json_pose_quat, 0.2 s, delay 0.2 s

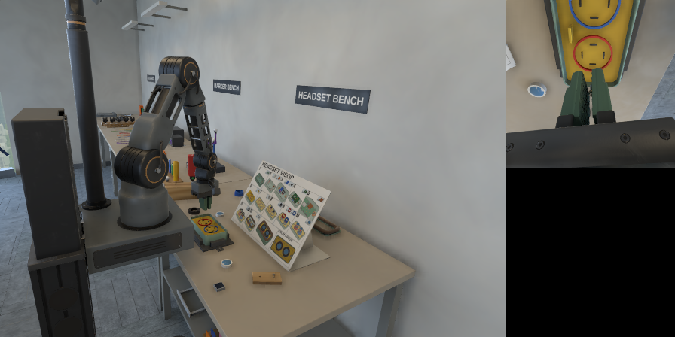R 318 153 116, 0 -1 -100, -98 -21 0, 8. Base. Camera -99 -869 610, 50 81 -29, 86 -51 5
{"arm": {"position": [0.318, 0.153, 0.116], "rotation": [0.003, 0.778, -0.628, 0.003], "gripper": 0.008}, "base": [0.000, 0.000, 0.000]}

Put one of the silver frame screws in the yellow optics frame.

{"arm": {"position": [0.315, 0.182, 0.072], "rotation": [-0.002, 0.714, -0.700, 0.002], "gripper": 0.000}}
